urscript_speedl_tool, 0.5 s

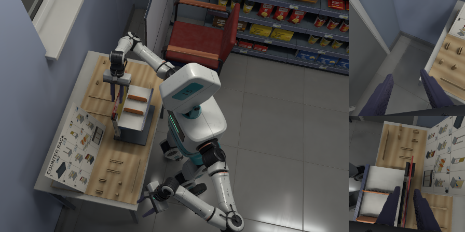R -200 1409 758, -7 93 -35, -98 0 19, 30. L -47 1503 230, -46 86 -21, -42 0 91, 60. Base. Camera 1792, 6 90 43, 100 -7 0

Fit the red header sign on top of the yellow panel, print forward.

speedl(in_tool([-0.013, -0.013, -0.118, 0.00, 0.00, 0.00]), a=5) # right
rq_move(196) # right
speedl(in_tool([0.000, 0.000, 0.000, 0.00, 0.00, 0.00]), a=5) # left
rq_move(136) # left
set_base([0.000, 0.000, 0.000])
